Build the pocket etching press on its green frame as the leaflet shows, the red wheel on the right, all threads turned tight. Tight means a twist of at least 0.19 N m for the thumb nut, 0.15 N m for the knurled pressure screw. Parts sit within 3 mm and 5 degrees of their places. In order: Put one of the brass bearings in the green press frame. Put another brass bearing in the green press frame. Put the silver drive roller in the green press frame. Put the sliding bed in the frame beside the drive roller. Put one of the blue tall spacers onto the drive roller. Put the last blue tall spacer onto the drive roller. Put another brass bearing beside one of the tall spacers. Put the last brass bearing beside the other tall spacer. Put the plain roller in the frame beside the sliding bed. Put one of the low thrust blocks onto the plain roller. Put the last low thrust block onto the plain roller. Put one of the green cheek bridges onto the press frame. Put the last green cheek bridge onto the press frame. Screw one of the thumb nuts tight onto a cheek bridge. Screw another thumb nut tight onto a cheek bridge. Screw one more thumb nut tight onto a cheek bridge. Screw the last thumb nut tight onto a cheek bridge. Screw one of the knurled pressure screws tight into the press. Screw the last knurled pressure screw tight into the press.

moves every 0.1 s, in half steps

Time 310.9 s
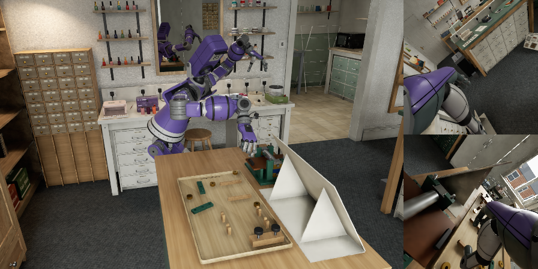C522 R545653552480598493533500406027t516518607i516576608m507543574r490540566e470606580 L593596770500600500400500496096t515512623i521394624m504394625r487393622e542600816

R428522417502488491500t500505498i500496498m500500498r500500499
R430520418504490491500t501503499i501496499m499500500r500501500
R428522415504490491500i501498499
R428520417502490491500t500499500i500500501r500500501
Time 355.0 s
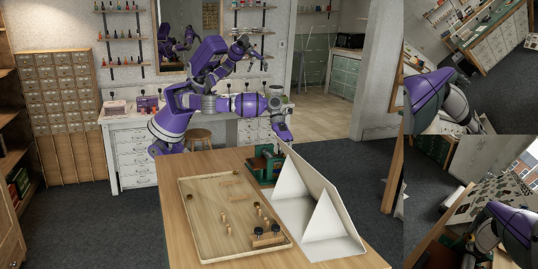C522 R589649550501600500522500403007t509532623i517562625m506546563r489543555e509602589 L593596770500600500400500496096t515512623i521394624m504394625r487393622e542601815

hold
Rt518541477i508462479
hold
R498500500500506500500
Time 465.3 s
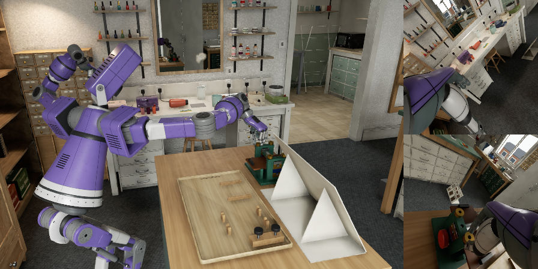C522 R565649581499600500581501442007t511531624i516562625m506545563r490543556e500608533 L340596684500600500482500402096t515512623i521394624m504394625r487393622e285601645

R498498500500524500500
R498498498500510500500
Rt517541477
hold
Rt514532486i505470485
Rt505512497i501489497
R498496498t500499500i500501500
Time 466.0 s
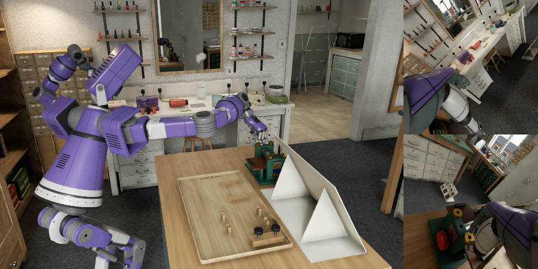C522 R565649581500600500577500436008t510531624i517562625m506545563r490543556e501608536 L340596684500600500482500402096t515512623i521394624m504394625r487393622e285601645

Rt500499500i500501500
R498496500t501499500i500501500
Rt500498500i500501500
Rt501494500i500505500m500499502r500499501
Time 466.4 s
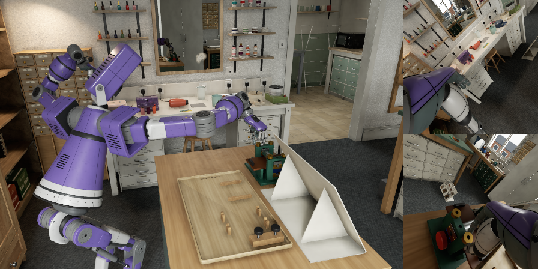C522 R565649581500600500577500436012t510528624i517565626m506545563r490543556e501607536 L340596684500600500482500402096t515512623i521394624m504394625r487393622e285601645

Rt503494500i499506499m500499505r500499505
Rt504497500m500500506r500498506
R500496500t503498500i499503500m500500506r500498506
R500476500t502496500i499504500m500500506r500499505
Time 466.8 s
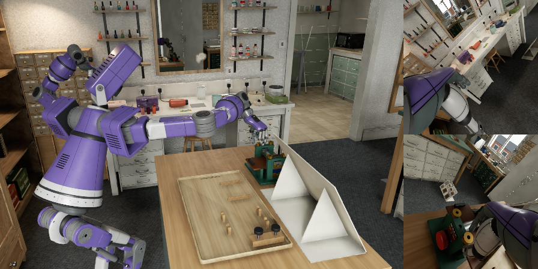C522 R565648581500600500577500436020t513523624i516571625m506544569r490540563e501607536 L340596684500600500482500402096t515512623i521394624m504394625r487393622e285601645

R495456495m500499505
R475456468500494500500i500502500m500500502
R453472438500490500500m500500501
R439490419500488500500m500500501
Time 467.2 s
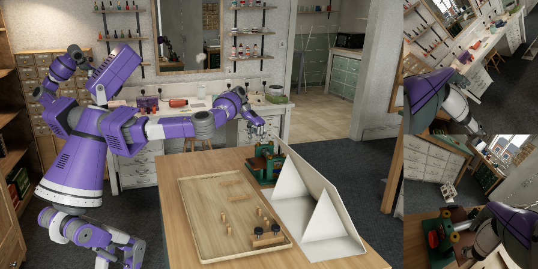C522 R560640575500600500579500439025t514520624i515575625m506544573r490540566e500607527 L340596684500600500482500402096t515512623i521394624m504394625r487393622e285601645

R433504411500488502500
R433510411498488502500
R433512410498486502500
R441512408500486502500e446542405 Le500498500
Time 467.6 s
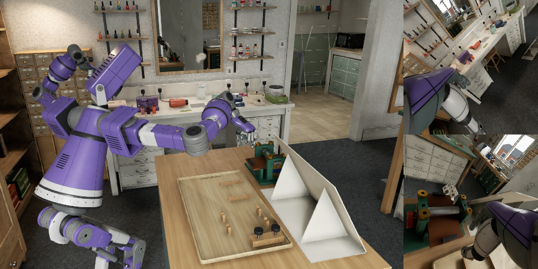C522 R545641556501600500585500447025t514520624i515575625m506544574r490540566e491614504 L340596684500600500482500402096t515512623i521394624m504394625r487393622e285601645

R445514401500486502500e434546405
R453516399500486502500e424528407
R461516396498486502500e415504411
R464512395498486502500e406500417
